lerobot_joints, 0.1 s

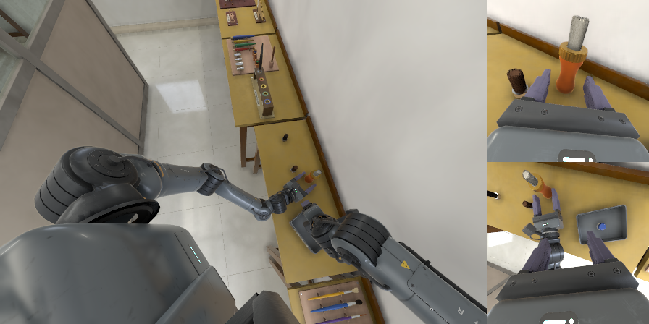R joints 95 29 -112 125 -65 -28 7, 415 -81 208, 35 13 -93, -7 -98 -16, 70. L joints 26 5 -85 57 58 -24 -136, 571 5 42, 98 -6 -21, -6 -100 0, 64. Torso joints 515. Base. Camera 195 44 822, 23 28 -93, 78 -63 0
{"right_j1.pos": 94.8, "right_j2.pos": 29.0, "right_j3.pos": -111.8, "right_j4.pos": 124.7, "right_j5.pos": -64.7, "right_j6.pos": -28.4, "right_j7.pos": 7.2, "right_grip.pos": 75, "left_j1.pos": 26.0, "left_j2.pos": 5.1, "left_j3.pos": -85.4, "left_j4.pos": 56.5, "left_j5.pos": 57.9, "left_j6.pos": -24.5, "left_j7.pos": -135.5, "left_grip.pos": 69, "t1.pos": 514.8, "forward.pos": 0.0, "left.pos": 0.0, "turn_left.pos": 0.0}

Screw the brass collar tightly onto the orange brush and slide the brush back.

{"right_j1.pos": 94.8, "right_j2.pos": 28.9, "right_j3.pos": -111.8, "right_j4.pos": 124.7, "right_j5.pos": -64.7, "right_j6.pos": -28.4, "right_j7.pos": 7.2, "right_grip.pos": 75, "left_j1.pos": 23.8, "left_j2.pos": 8.4, "left_j3.pos": -87.5, "left_j4.pos": 65.2, "left_j5.pos": 63.4, "left_j6.pos": -26.4, "left_j7.pos": -140.9, "left_grip.pos": 69, "t1.pos": 514.9, "forward.pos": -0.1, "left.pos": -0.1, "turn_left.pos": 0.0}
